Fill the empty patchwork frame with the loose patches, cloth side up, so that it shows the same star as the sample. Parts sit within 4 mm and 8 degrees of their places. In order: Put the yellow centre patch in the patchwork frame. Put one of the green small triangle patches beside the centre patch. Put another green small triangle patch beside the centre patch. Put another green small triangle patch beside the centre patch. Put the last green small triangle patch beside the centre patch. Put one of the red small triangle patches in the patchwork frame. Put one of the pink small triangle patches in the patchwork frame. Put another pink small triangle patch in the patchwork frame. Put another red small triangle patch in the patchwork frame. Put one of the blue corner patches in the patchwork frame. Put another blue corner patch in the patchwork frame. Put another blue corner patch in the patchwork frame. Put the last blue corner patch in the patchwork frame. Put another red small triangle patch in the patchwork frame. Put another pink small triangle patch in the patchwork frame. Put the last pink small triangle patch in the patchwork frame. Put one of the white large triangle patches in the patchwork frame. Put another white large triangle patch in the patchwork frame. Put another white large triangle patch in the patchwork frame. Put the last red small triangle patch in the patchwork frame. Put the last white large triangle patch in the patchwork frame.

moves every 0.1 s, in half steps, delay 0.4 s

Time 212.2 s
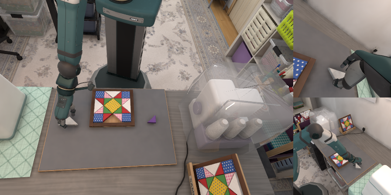C555 R442684337501600500469500405027t515518624i515576626m506544574e460557410

R503524499t500505500i500494500
R500512500t500504500i500494500
R499506502t500504500i500494500
Rt500504500i500494500
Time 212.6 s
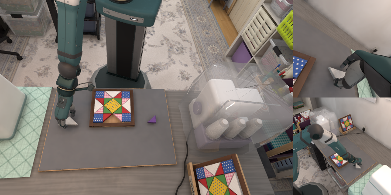C555 R442686337501600500469500405023t515521624i515574626m506544574e460558410

Rt500502499i500496499
R500504500499502497500t500503499i500496498m500500497
R497504501495520487500
R496502505490538475500m500500497
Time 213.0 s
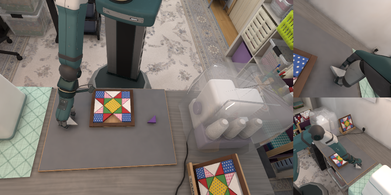C555 R442688337501600500469500405016t515525625i515568626m506544574e460560408

R495502506483546470500i500497500m500500497
R496504505482544472500
R496504503489528481500
R497500501
R497486501498502499500
